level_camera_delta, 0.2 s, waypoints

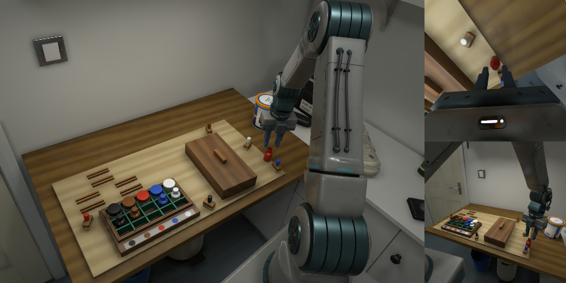R 265 697 825, 0 100 0, 99 0 10, 29. Base. Camera 787, 6 65 76, 100 -9 0

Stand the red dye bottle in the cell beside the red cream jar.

R500520499 B500500500
